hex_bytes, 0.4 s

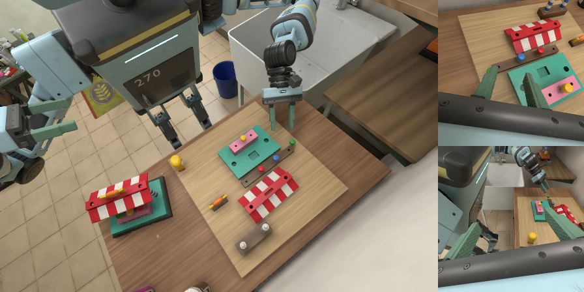R -399 331 272, 75 38 53, 64 -22 -74, 110. L 127 568 344, 3 69 -73, -100 0 -5, 45. Base. Camera 682, -12 89 45, 99 13 0

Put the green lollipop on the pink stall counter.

80080080080080080000073766690991983A6F197C800800800
